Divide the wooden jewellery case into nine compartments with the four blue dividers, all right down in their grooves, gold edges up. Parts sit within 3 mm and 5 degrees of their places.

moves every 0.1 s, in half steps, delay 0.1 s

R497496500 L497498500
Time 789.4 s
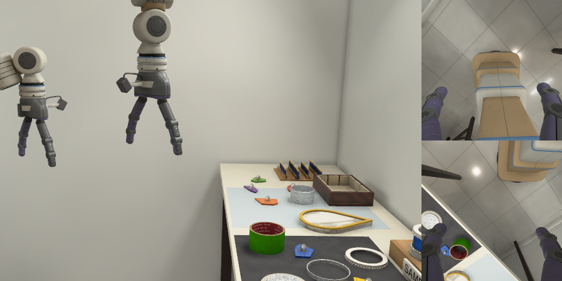C512 R470551476500600500424500565126t500426646i500574647e481456430 L392570518500600500576500435126t500575646i500426647e327530513

hold
Le505496518
R496498499 Le507494531
Le509494534
Le511492529
Le512492525
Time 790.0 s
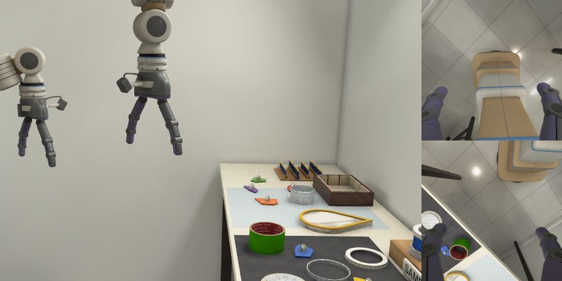C512 R470551476500600500424500565126t500426646i500574647e481456430 L392570518500600500576500435126t500575646i500426647e328529519

hold
hold
hold
hold
B502499501
B505499502
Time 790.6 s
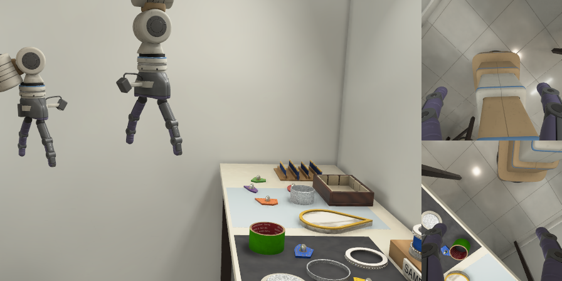C512 R470551476500600500424500565126t500426646i500574647e482456430 L392570518500600500576500435126t500575646i500426647e329528521

B509498504
B512497505
B515495507
B518495508
B521494510
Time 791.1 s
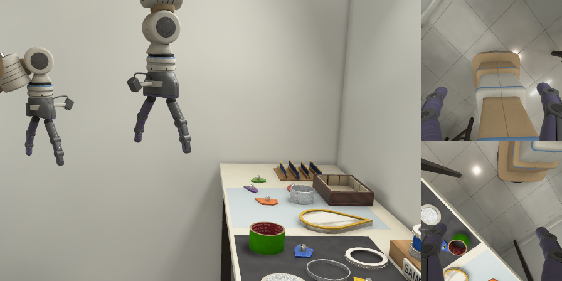C512 R476551482500600500423500564126t500426646i500574647e488456437 L397570522500600500577500436126t500575646i500426647e333528524

B524494511
B527493513
L497498500 B530492513
B533491515
B535490516
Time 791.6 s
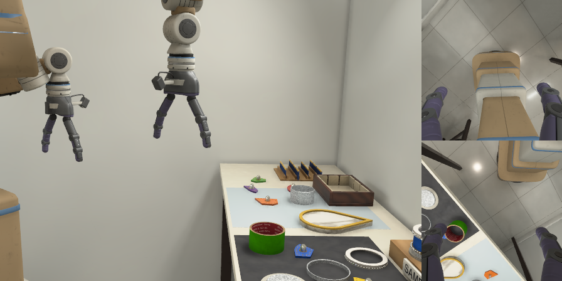C512 R487551496500600500420500560126t500426646i500574647e501456452 L406570533500600500580500440126t500575646i500426647e343528532

B538490517
B540489518
B540489519
B543488520
B544489520
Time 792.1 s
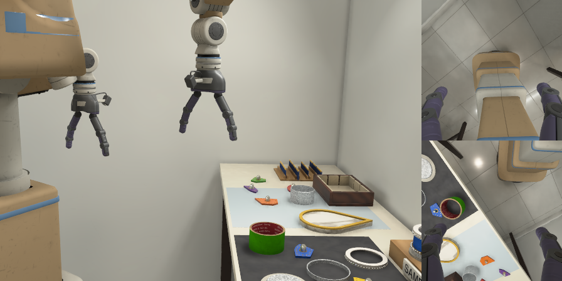C512 R500551515500600500417500555126t500426646i500574647e515456469 L417570547500600500583500445126t500575646i500426647e353528541

B547488521
B547488521
B548487522
B550487523
B549487522
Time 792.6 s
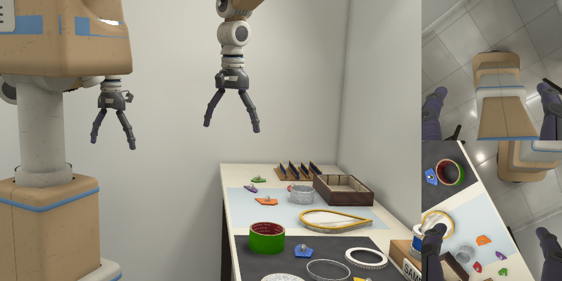C512 R517551544500600500412500548126t500426646i500574647e538456502 L432570568500600500588500452126t500575646i500426647e369528558

B550487522
B551486523
B550487523
B550487523
B549487522
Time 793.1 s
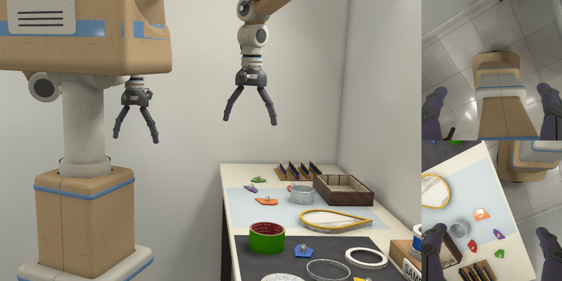C512 R532551573500600500409500540126t500426646i500574647e555456533 L445570590500600500592500460126t500575646i500426647e383528575

B549487522
B547488522
B548488522
B545488520
B543488519
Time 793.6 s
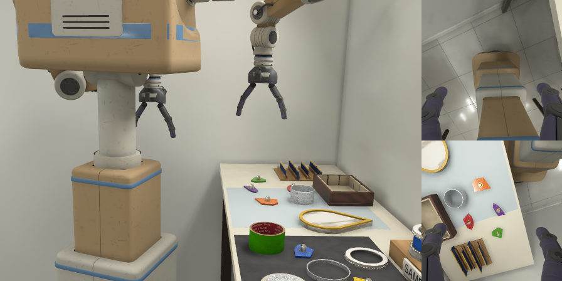C512 R543551602500600500406500533126t500426646i500574647e570456564 L455570612500600499594500467126t500575646i500426647e395528592

B542489519
B539490518
B538490517
B535490516
B533491515
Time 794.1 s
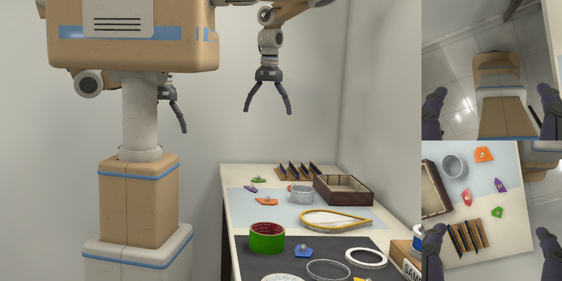C512 R550551626500600500404500527126t500426646i500574647e580456590 L462570631500600500596500473126t500575646i500426647e403528607

B530492514
B527493513
B525493511
B522494510
B519495509
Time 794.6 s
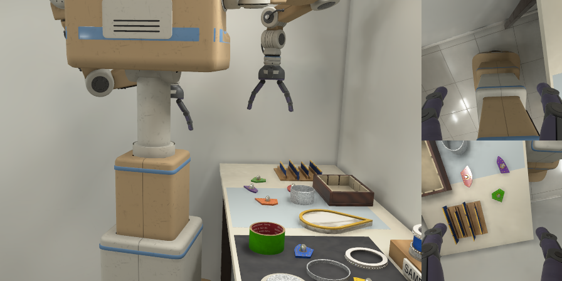C512 R555551643500600500403500523126t500426646i500574647e586456608 L466570644500600500597500478126t500575646i500426647e408528617

B516496507
B512496505
B508497504
B506498503
hold
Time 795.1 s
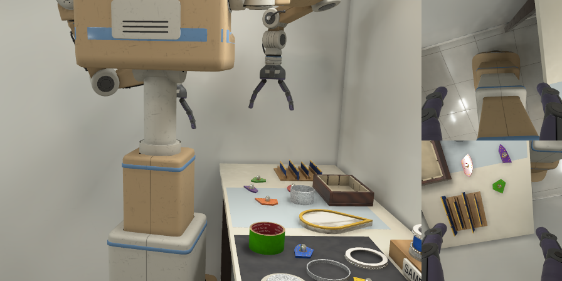C512 R556551650500600500402500521126t500426646i500574647e588456615 L468570649500600500598500480126t500575646i500426647e411528621

hold
hold
hold
hold
hold
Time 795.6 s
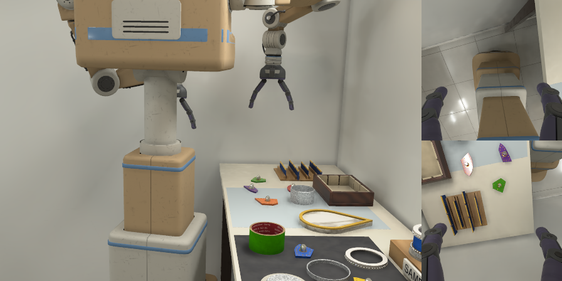C512 R556551650500600500402500521126t500426646i500574647e588456616 L468570649500600500598500480126t500575646i500426647e411528622

R506498500t500510500i500490500
R518500501500498500500t500512500i500488500
R548508507501492501500t500511499i500489499
R577514512502488504500t500508499i500490499
R597518517502486504500t500506500i500489500
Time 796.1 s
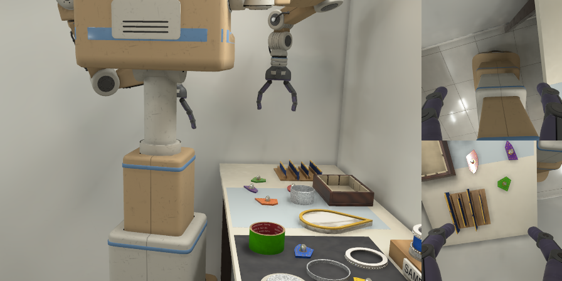C512 R566553652498600500401498516102t500440646i500559647e592457612 L468570649500600500598500480126t500575646i500426647e411528622

R605518520502486504500t500505500i500488500
R608518520500486503500t500505500i500488500
R608518520501484501500t500507500i500488500
R600518517501484501500t500508500i500488500
R590514516503488503500t500508500i500488500
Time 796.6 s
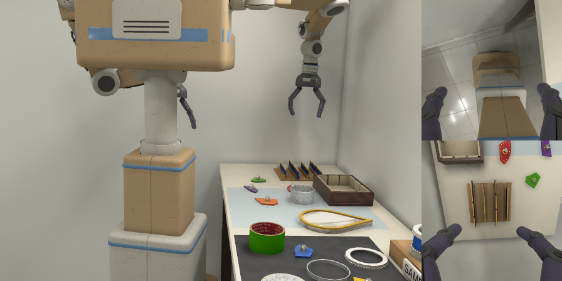C512 R595559657494600499400494503074t500450646i500541647e592461611 L468570649500600500598500480126t500575646i500426647e411528622

R560508510501492501500t500508500i500488500
R534502505t500508500i500488500
R510500501501498499500t500508500i500488500
Rt500512500i500488500
Rt500512500i500489500
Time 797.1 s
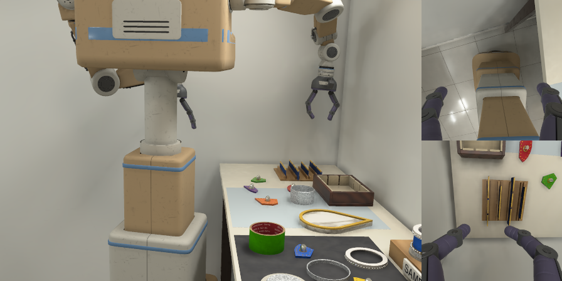C512 R604561659493600500400493499042t500464646i500523647e590464614 L468570649500600500598500480126t500575646i500426647e411528622

Rt500512500i500495500
Rt500512500i500495500
Rt500512500
R496494496t500506498i500488496
R494492495t500504500i500499500
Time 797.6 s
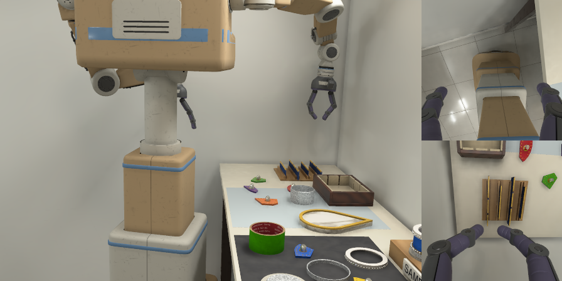C512 R604560659493600500400493499017t500482646i500515647e590464614 L468570649500600500598500480126t500575646i500426647e411528622

R494492495t500507498i500490496
Rt500515494i500481491
Rt500500501i500505502
Ri500511504
hold
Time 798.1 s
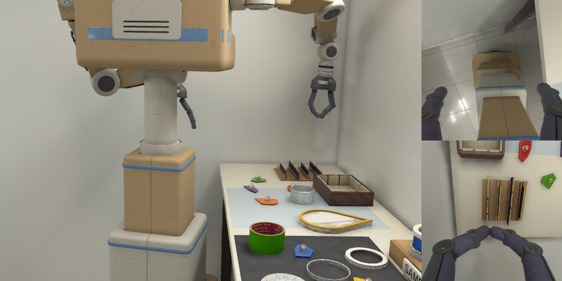C512 R603560659493600500400493499006t500487645i500510645e591463613 L468570649500600500598500480126t500575646i500426647e411528622

R497502497e493516507 L497504497e504506498
R497514497t500499500e495532506 L497516497e504518498
R497528497e496548504 L497530497e504532501
R497540497e496556504 L499540499e506540500
R496548496e493562507 L497550500e504544496
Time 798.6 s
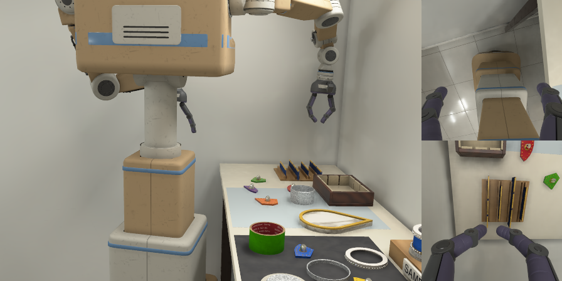C512 R603566659493600500400493499013t500485646i500514646e590471613 L468576649500600500598500480126t500575646i500426647e411534621

R496548496e493560507 L497550497e504544496
R496542499e493554507 L497542497e504542498
R497540497e495550506 L497540497e503542500
R497538497e495550506 L497540500e506542500
R496536496e496548504 L497538500e504540501
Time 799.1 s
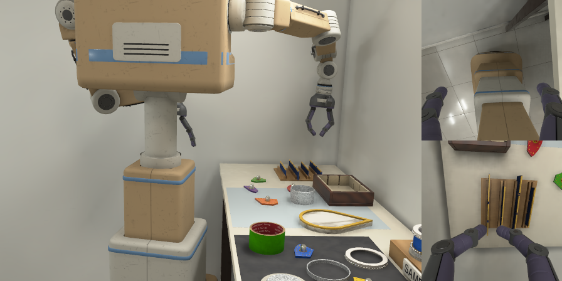C512 R603578659493600500400493499013t500485646i500514646e590485613 L468588649500600500598500480126t500575646i500426647e411546620

R496536496e495548506 L499538499e504540501
R497538497e495548506 L497538497e504540501
R497538497e495548506 L497538497e504542501
R496536499e495548506 L497538497e504542501
R496536496e496548504 L499538499e504542501
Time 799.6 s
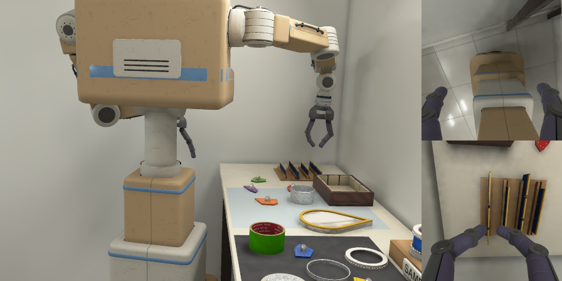C512 R603589659493600500400493499013t500485646i500514646e590497613 L468599649500600500598500479126t500575646i500426647e411557620

R496536496e496548504 L499538499e504540501
R496538496e495550506 L499540499e504542501
R497536497e495548506 L499536499e503542503
R497526497e499542504 L497526500e504540507
R497512497e497530503 L497512500e503526506
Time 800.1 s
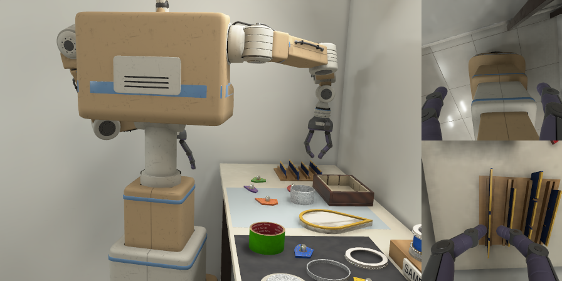C512 R603599659493600500400493499013t500485646i500514646e590507613 L468608649500600500598500480126t500575646i500426647e411565620

hold
L497498497
hold
hold
hold
R497504497
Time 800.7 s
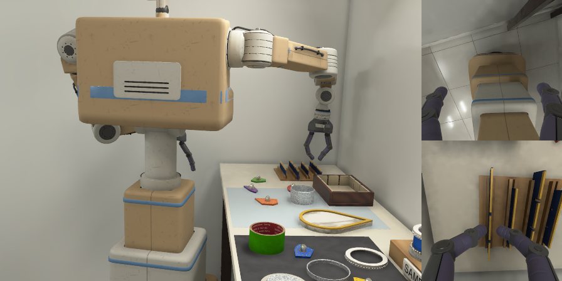C512 R603600659493600500400493499013t500485646i500514646e591511612 L468609649500600500598500480126t500575646i500426647e411569621

R497514497499498499500
R497528497
R497538497
R496534496
R496522496
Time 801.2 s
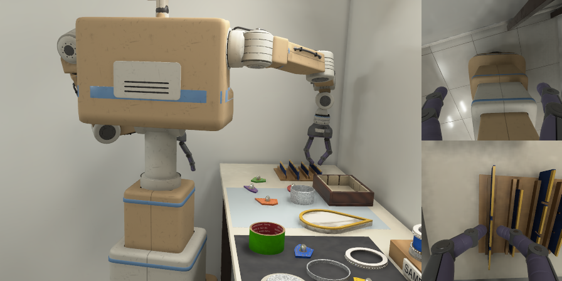C512 R603607659493600499400493498013t500485646i500514646e588515615 L468610649500600500598500480126t500575646i500426647e411569621

R497508497
hold
hold
hold
Rt500505500i500496500
hold
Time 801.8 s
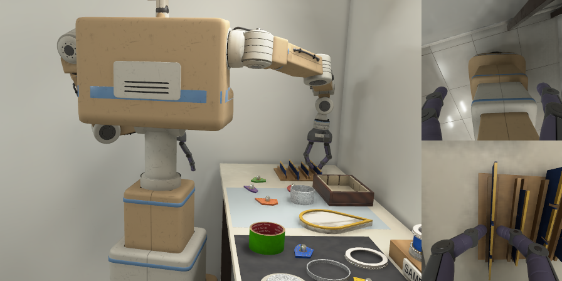C512 R603609659493600499400493498011t500486646i500514646e587516615 L468610649500600500598500480126t500575646i500426647e411569621

Rt500505500i500496500
Rt500505500i500496500
Rt500505500i500496500
Rt500504500i500496500
R496490496t500505498i500492497
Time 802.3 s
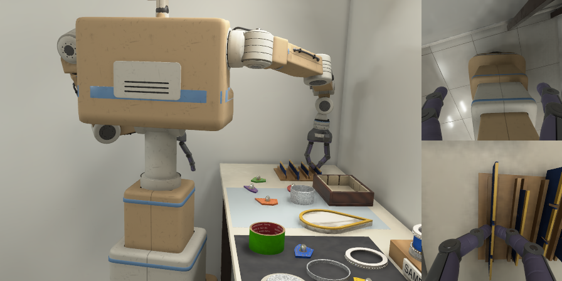C512 R603609659493600499400493498000t500493647i500509647e587516615 L468610649500600500598500480126t500575646i500426647e411569621

R496482496t500516491i500476487
R496462496t500525483i500463474
R496436496t500527481i500461470e517458488
R498432487t500527482i500460470e521452481
R502448472t500526483e525460471
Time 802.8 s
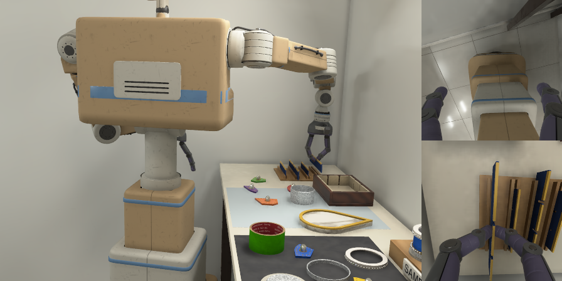C512 R603599659494600500400494498000t500495645i500508646e592509612 L468609649500600500598500480126t500575646i500426647e411569621

R508470445e535470448
R513486413497500500500
R518494391
R519496383496498502500
R519498383
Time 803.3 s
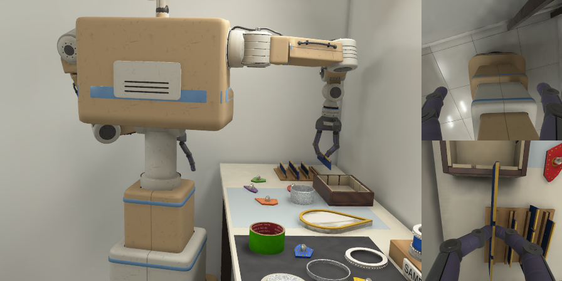C512 R608595637494600498400494498000t500495645i500508646e602504590 L468609649500600500598500480126t500575646i500426647e411569621

R521498382
R519496383497500500500
R519496381
R517500392496500502500
R516506410
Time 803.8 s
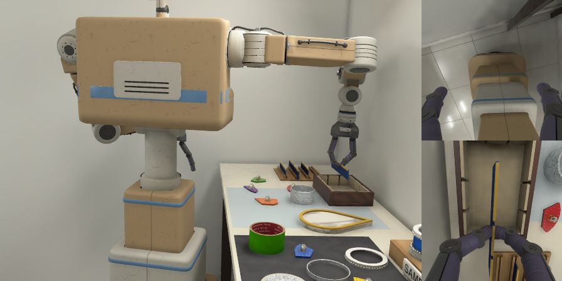C512 R613595609494600497400493498000t500495645i500508646e605503568 L468610649500600500598500480126t500575646i500426647e411569621

R512508435497498500500
R505506466
R500502489
R498500496
hold
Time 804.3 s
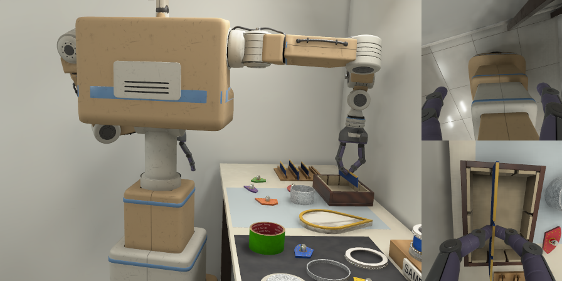C512 R615597598493600495400493497000t500495645i500508646e604503557 L468610649500600500598500480126t500575646i500426647e411569621

hold
hold
R499496499499500501500
R501498499499500504500
R501502499
R499506499 L499498499
